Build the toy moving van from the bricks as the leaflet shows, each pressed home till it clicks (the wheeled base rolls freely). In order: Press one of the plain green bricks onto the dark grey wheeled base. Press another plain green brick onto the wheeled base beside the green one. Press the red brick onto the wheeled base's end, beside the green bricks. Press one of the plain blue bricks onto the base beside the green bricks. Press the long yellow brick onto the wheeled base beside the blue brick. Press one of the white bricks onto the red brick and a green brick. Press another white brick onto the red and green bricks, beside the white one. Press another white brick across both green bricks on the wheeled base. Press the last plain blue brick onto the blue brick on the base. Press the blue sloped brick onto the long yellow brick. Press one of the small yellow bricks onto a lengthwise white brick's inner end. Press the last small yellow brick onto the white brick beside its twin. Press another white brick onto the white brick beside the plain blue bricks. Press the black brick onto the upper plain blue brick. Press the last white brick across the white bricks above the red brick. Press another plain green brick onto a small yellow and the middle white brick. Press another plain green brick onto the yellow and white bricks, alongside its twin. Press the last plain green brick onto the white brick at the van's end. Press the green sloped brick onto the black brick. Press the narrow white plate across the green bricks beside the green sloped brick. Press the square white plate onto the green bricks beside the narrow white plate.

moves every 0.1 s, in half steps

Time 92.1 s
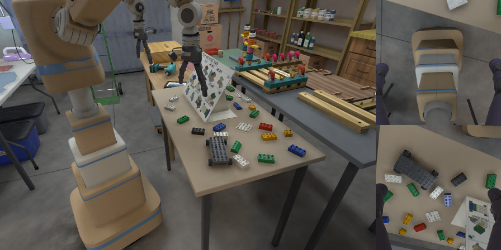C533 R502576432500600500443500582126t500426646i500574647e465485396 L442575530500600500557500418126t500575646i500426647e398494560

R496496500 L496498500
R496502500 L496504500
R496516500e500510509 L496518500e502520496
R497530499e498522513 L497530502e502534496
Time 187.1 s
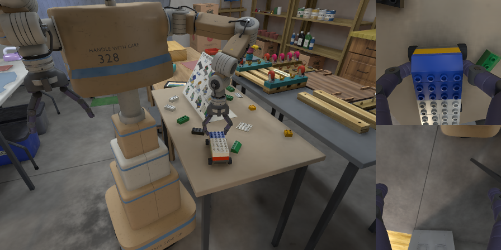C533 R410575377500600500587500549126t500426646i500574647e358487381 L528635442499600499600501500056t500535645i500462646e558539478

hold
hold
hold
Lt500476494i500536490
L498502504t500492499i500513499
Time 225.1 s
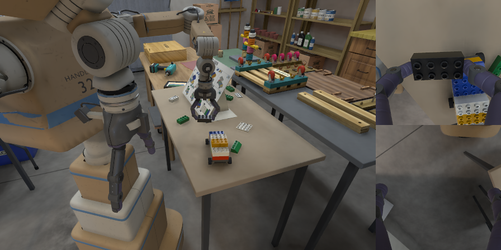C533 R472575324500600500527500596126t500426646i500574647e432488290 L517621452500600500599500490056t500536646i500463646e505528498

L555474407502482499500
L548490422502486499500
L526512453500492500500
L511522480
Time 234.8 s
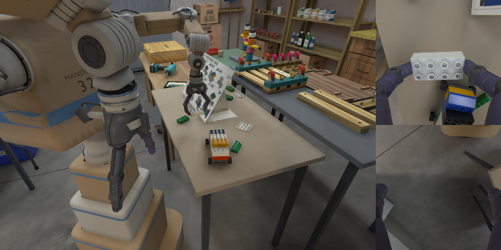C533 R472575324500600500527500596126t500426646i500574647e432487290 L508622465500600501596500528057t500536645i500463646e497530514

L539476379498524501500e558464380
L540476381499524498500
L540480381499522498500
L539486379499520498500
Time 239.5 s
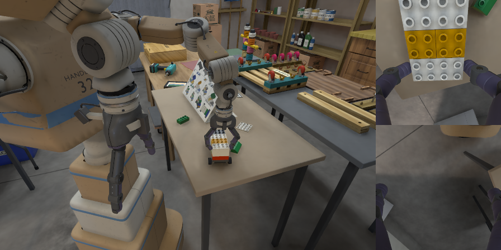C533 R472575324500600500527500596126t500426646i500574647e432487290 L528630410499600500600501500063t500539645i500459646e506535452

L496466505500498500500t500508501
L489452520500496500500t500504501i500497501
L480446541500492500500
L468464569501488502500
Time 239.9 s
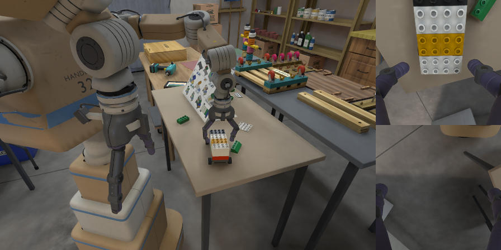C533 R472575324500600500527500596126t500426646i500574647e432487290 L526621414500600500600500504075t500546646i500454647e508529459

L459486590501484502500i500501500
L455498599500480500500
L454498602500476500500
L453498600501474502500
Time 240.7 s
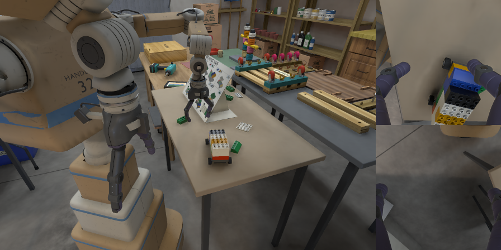C533 R472575324500600500526500596126t500426646i500574647e432487290 L508621455500600500592500539074t500546646i500455647e503531503

L456526594501472502500
L455528592500472500500
L454528593500474500500
L455528592500480500500
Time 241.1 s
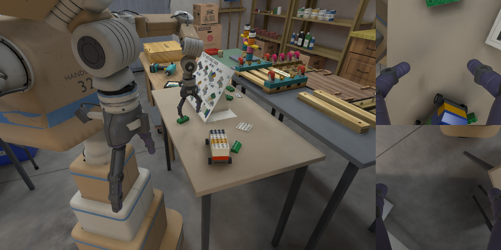C533 R472575324500600500526500596126t500426646i500574647e432487290 L499628475500600500582500557074t500546646i500455647e491535522

L458528588500482500500
L464536578502486499500
L471542562502490499500
L481538536
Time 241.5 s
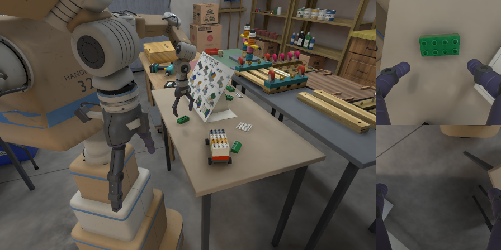C533 R472575325500600500526500596126t500426646i500574647e432487290 L492635491500600500576500565074t500546646i500455647e476537535

L492528514500498500500
L497516502
L497502499
hold
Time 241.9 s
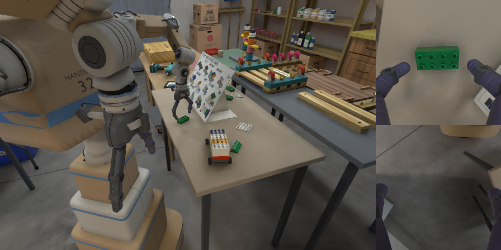C533 R472575324500600500527500596126t500426646i500574647e432487290 L490640494500600500575500566074t500546646i500455647e475539535

hold
L498512497
L498526497t500495500i500505500
L498524497
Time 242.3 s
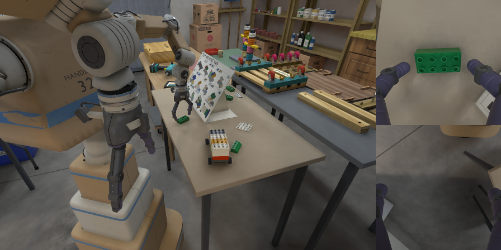C533 R472575324500600500526500596126t500426646i500574647e432487290 L490644494500600500575500566073t500545646i500456647e476540535

L497516499i500505500
L497508499t500495500i500505500
Lt500495500i500505500
Lt500495500i500505500
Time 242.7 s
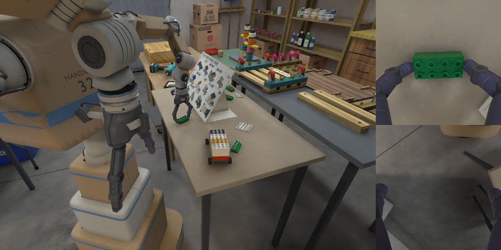C533 R472575325500600500526500596126t500426646i500574647e432487290 L490646494500600500575500566061t500539646i500461647e477541534

L499494498t500495499i500508499
L501480497t500483496i500526494
L504466491500498500500t500472492i500541486
L511454471500492500500t500469490i500545482
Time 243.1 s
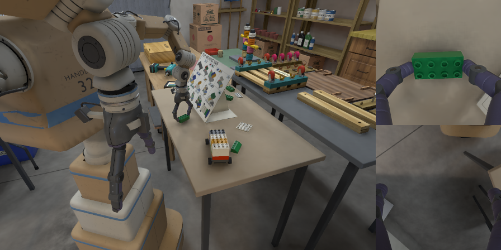C533 R472575325500600500527500596126t500426646i500574647e432487290 L491643493500600500575500566057t500537646i500463646e477540534

L522448449500486500500t500468490i500546482
L533446424501478502500i500546482
L542446407501472502500e582484426
L546446398500464500500e584476409
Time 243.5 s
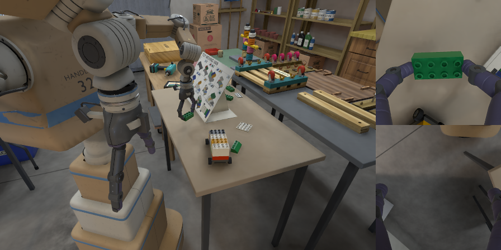C533 R472575325500600500527500596126t500426646i500574647e432487290 L498632478500600500564500577057t500536645i500463646e489538524

L546448398500460500500e575466405
L544450399500458500500e566452398
Re502502499 L546450398500454500500e556450395
L546456398500456500500e541458398
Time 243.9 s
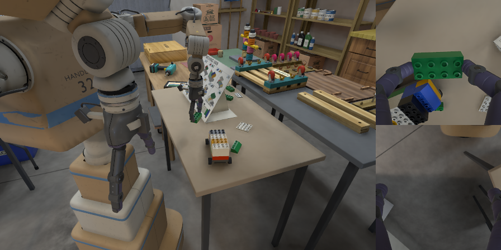C533 R472575324500600500527500596126t500426646i500574647e432487290 L508621456500600500537500593057t500536645i500463646e503528503

L548464395500458500500e532466390
L550474394500462500500e524478392
L549484396499466498500e515492397
L542496407497474499500
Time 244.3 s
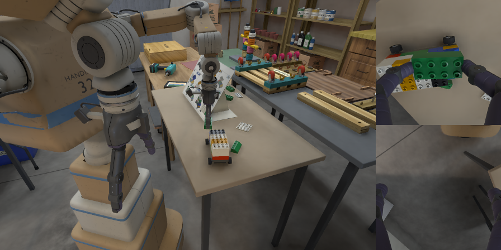C533 R472575324500600500527500596126t500426646i500574647e432487290 L519616433500600501509499600057t500536645i500463646e509523479

L530512428499482498500
L518522458499490498500
L507526484
L502518499
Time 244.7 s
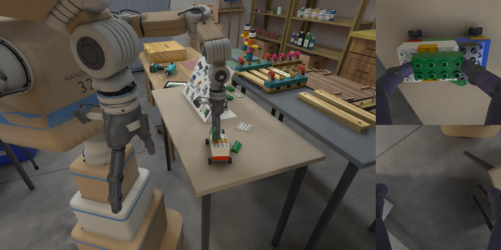C533 R472575324500600500527500596126t500426646i500574647e432487290 L524620422499600500500500600057t500536645i500463646e509527468

L499504503499500498500
L498498504
hold
hold
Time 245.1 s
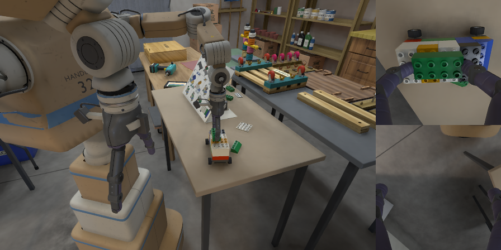C533 R472575324500600500527500596126t500426646i500574647e432487290 L524621422500600500500500600057t500536645i500463646e509528468

L498502504
L498508505499500498500
L498508504
L497506502
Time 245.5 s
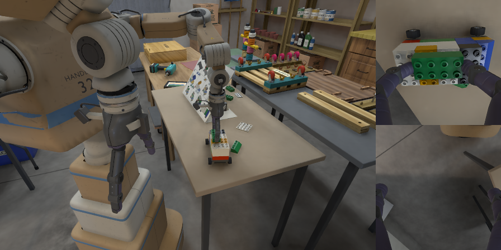C533 R472575324500600500527500596126t500426646i500574647e432487290 L524623422501600500500500600057t500536645i500463646e509529468

L494504501
L492502502
hold
L499502503
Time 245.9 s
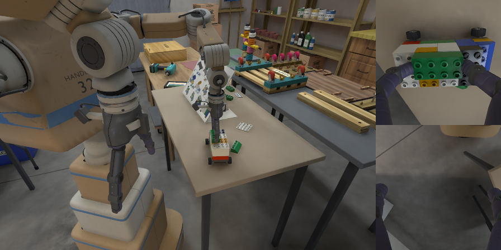C533 R472575324500600500527500596126t500426646i500574647e432487290 L524623422501600500500500600057t500536645i500463646e509529468

L499512503
L498520501
L498526504
L498526505
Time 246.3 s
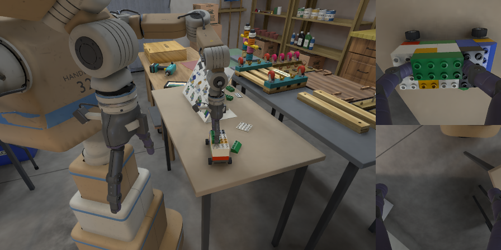C533 R471575324500600500526500596126t500426646i500574647e432488290 L524625422501600499500501600056t500536645i500463646e509530468

L498514505
L497504506
L498504505
L498504504
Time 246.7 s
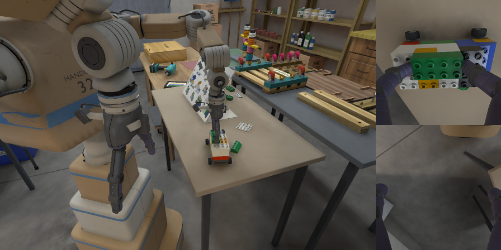C533 R472575324500600500526500596126t500426646i500574647e433488290 L524624422501600500500500600056t500536645i500463646e509530468

hold
hold
L498502504t500476494i500536489
L498500504t500492499i500513499
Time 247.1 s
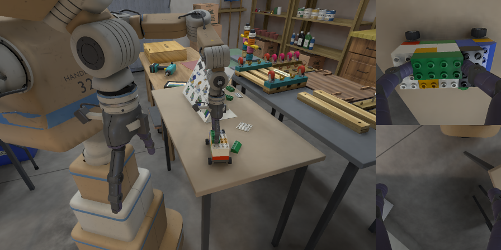C533 R472575324500600500527500596126t500426646i500574647e432488290 L524624422501600500500500600057t500536645i500462646e509530468

L498498504t500501500i500499500
L498494501t500503500i500497500
L498482501t500505500i500496500
L499464503t500508500i500493500
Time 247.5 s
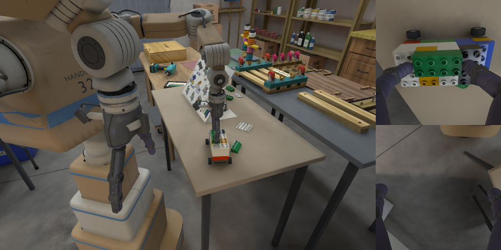C533 R472575324500600500527500596126t500426646i500574647e432488290 L524622422501600500500500600065t500540645i500459646e509529468

L506442510500496500500i500494500e496460505
L516424516500492500500i500497500e494436506
L535408529500490500500e491428517
L548402540501486502500t500500501e486426515
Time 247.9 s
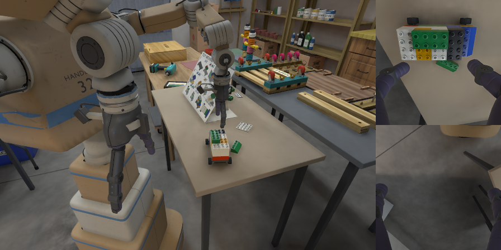C533 R472575324500600500527500596126t500426646i500574647e432487290 L530605427501600500494500600075t500546645i500454646e508517472

L555402545501484502500e483432510
L555402545501484502500e480438502
L555404545501484502500e479446491
L555402545500486500500e479452480
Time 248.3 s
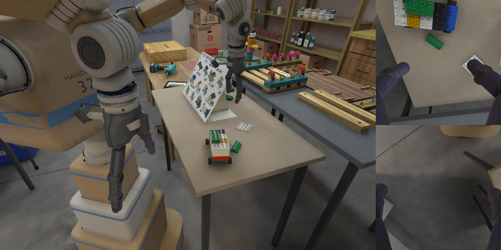C533 R472575324500600500527500596126t500426646i500574647e432487290 L542584436500600499482500598074t500546646i500454646e504503474

L548414540502490499500
L536436530502494499500
L519464517502496499500
hold
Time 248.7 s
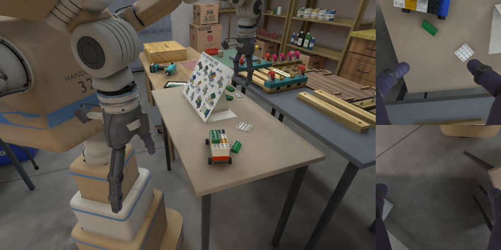C533 R472575324500600500526500596126t500426646i500574647e432487290 L549573441500600500477500597074t500546646i500454646e501497469

L497498502
hold
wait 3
L496500500
hold
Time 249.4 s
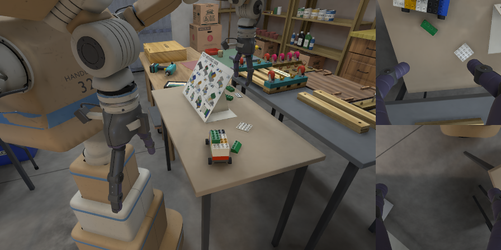C533 R472575324500600500527500596126t500426646i500574647e432487290 L549573441500600500477500597074t500546646i500454646e501497468

hold
hold
B499502498
B497509494
L495498503 B495520487
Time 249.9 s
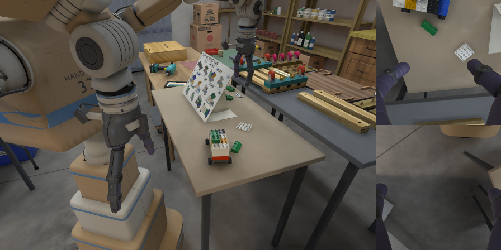C533 R471575324500600500527500596126t500426646i500574647e431487292 L549573441500600501478499598074t500546646i500454646e501497469

B493530479
B491539472
B488547467
B487553463
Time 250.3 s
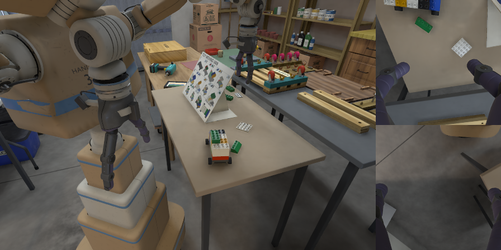C533 R466575336500600500533500594126t500426646i500574647e423487307 L552573446500600500485500599074t500546646i500454646e507497479

B486558460
B486561457
B486561457
B486560459
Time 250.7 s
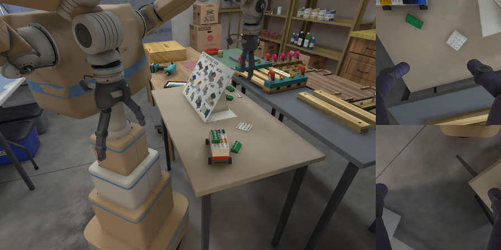C533 R457575358500600500546500589126t500426646i500574647e412487333 L557573456500600500498500600074t500546646i500454646e516497492

B487556461
B488550465
B489543470
B491534476
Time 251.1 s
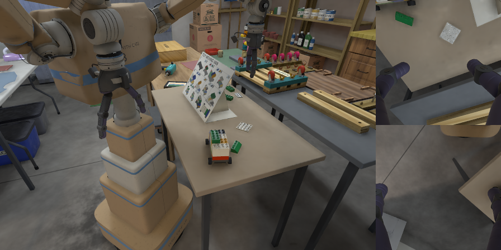C533 R454575374500600500554500584126t500426646i500574647e405488356 L563573463500600500508500600074t500546646i500454646e526497503

B494525483
B497514490
hold
hold
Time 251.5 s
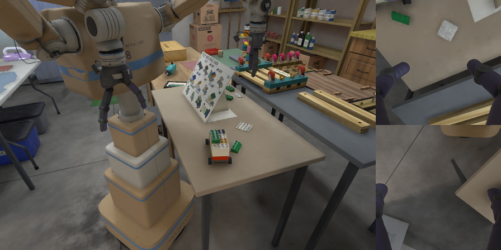C533 R452575382500600500558500581126t500426646i500574647e403488363 L565573465500600500512500599074t500546646i500454646e529497506

hold
hold
hold
hold
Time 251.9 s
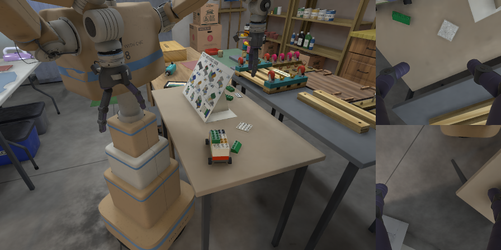C533 R452575381500600500558500581126t500426646i500574647e403487363 L565573464500600500512500599074t500546646i500454646e529497507

hold
hold
L499504514
L505518545500498500500
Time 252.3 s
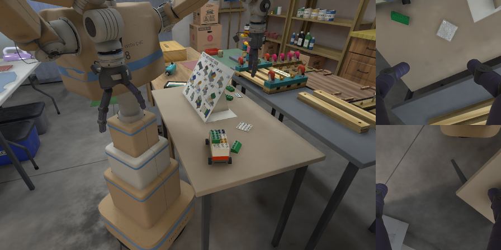C533 R452575381500600500558500581126t500426646i500574647e403487363 L565574466500600500512500599074t500546646i500454646e530497508

L509532577500496500500
L514542598500496500500
L515546604500494500500
L514546602500490500500
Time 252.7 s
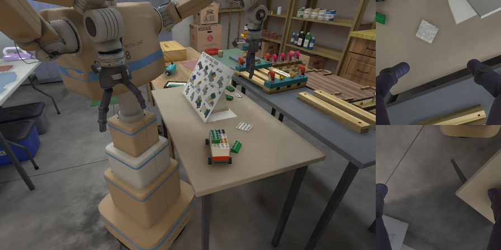C533 R452575382500600500558500581126t500426646i500574647e403488363 L569584487500600500508500600074t500546646i500454646e537500527

L514546602500488500500
L514546602500488500500
L515546604500486500500
L514546602500484500500
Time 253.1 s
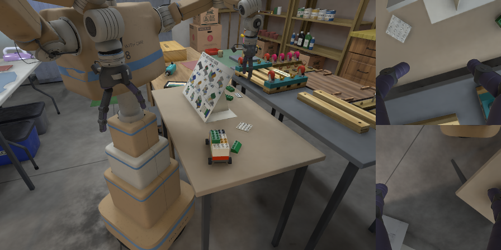C533 R452575382500600500558500581126t500426646i500574647e403488363 L572593506500600500500500600074t500546646i500454646e539507546

L514546602502484499500
L513544601502484499500
L508546603500484500500
L501544598500484500500
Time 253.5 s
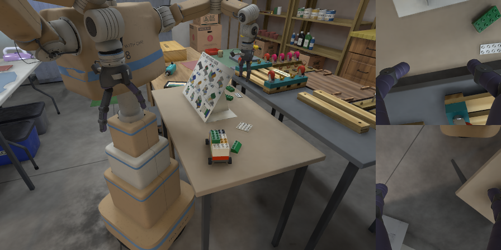C533 R452575382500600500558500581126t500426646i500574647e403488363 L575605531500600499486501599074t500546646i500454646e537515562

L494544600502484499500
L492546603502482499500
L491546602502484499500
L491546602500486500500
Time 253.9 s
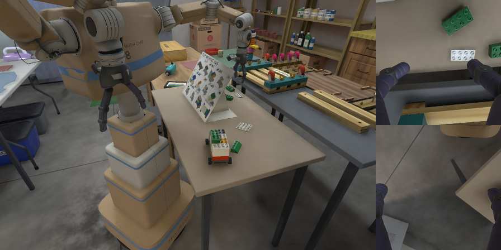C533 R452575382500600500558500581126t500426646i500574647e403488363 L574616553500600500474500597074t500546646i500454646e531523575

L491544602500486500500
L489544603502486499500
L490544600501488497500
L491546602501490497500
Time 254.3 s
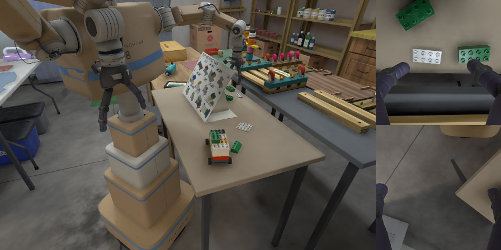C533 R452575382500600500558500581126t500426646i500574647e403488363 L572626575500600499465501594074t500546646i500454646e526530583

L490546595502492499500
L491550586502494499500
L494550563502496499500
L497540531
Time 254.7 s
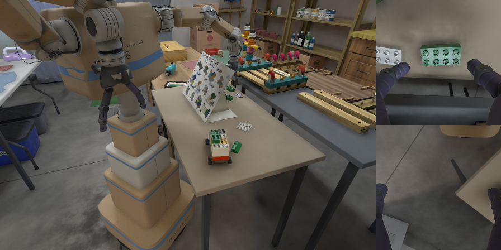C533 R452575382500600500558500581126t500426646i500574647e403488363 L571638592499600500461500592074t500546646i500455646e526534582

L496528509
L496512500
L497500499
hold
hold
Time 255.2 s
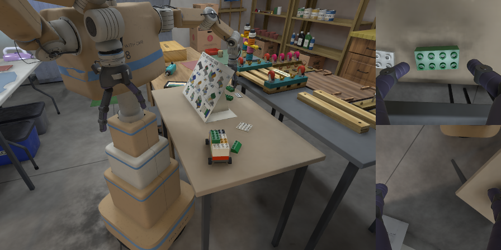C533 R452575382500600500558500581126t500426646i500574647e403488363 L571641592500600500461500592074t500546646i500455646e527536580

L498508497
L498520497t500496500i500506501
L496522498
L497516499t500496500
